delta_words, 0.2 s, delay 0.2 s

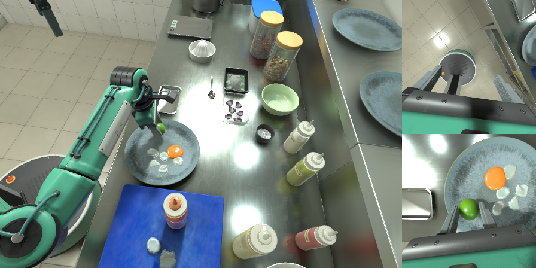R -101 606 407, 24 97 1, 8 -1 -100, 42. L -393 368 585, 0 100 0, 62 0 -78, 110. Camera 672, 6 84 53, 100 -7 0

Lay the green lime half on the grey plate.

R left 3 down 24 near 26 ccw 3 close 3 L right 0 tipaway 0
